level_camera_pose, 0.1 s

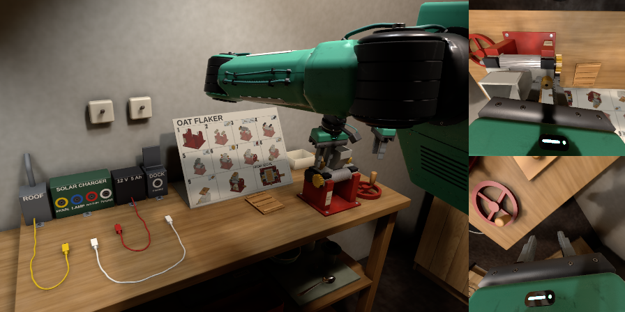R 583 491 1199, 0 100 1, 2 -1 100, 46. L 299 436 971, -5 98 17, -95 0 -33, 23. Base. Camera 1447, 1 40 92, 100 -3 0
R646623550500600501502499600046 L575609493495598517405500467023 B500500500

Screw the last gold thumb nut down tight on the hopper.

L575609492494599516405500467012
